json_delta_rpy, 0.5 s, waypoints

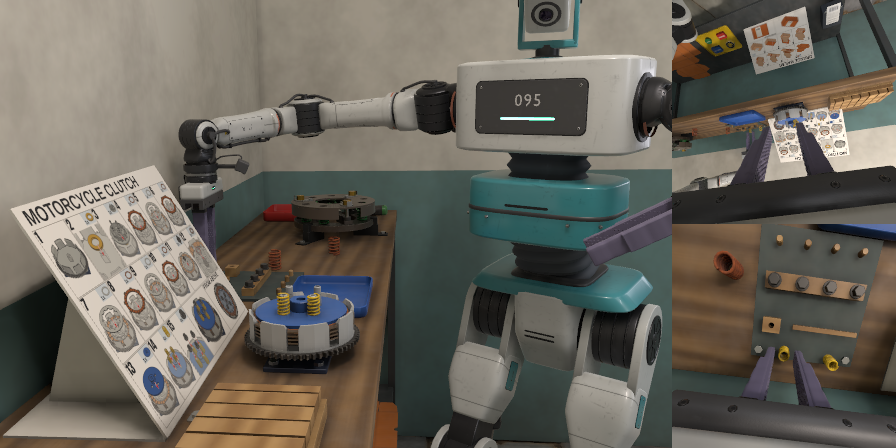R 429 -559 865, -1 0 -100, 84 54 -1, 30. L 415 215 997, 33 -80 -50, 92 38 0, 40. Base. Camera 1229 463 1196, -75 -63 -20, -64 77 -2

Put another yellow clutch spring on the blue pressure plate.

{"right": {"position": {"x": 0.0, "y": -0.2, "z": -9.5}, "rotation": {"roll": -0.2, "pitch": -0.5, "yaw": 0.0}, "grip": 0.00}, "left": {"position": {"x": -0.1, "y": 0.1, "z": 0.0}}}
